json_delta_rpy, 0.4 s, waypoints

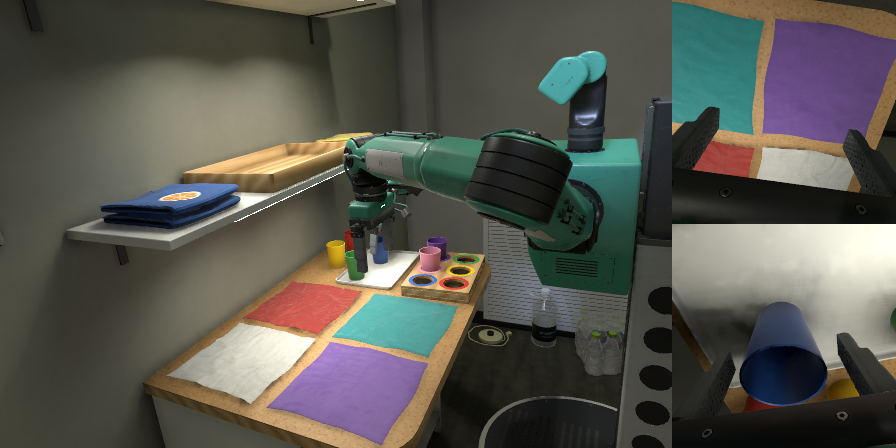R 653 -114 66, 17 0 -98, 0 100 0, 91. L 398 404 259, 0 0 -100, 0 100 0, 110. Base. Camera -3 1168 601, 52 -80 -30, -85 -51 -10

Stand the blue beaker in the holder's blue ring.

{"right": {"rotation": {"roll": -0.6, "pitch": 0.3, "yaw": -0.2}, "grip": 0.77}, "left": {"position": {"x": 0.0, "y": -0.4, "z": 0.7}, "rotation": {"roll": 0.1, "pitch": -0.1, "yaw": 0.0}}, "base": {"forward": 0.0, "left": -0.1, "turn_left": 0.0}}
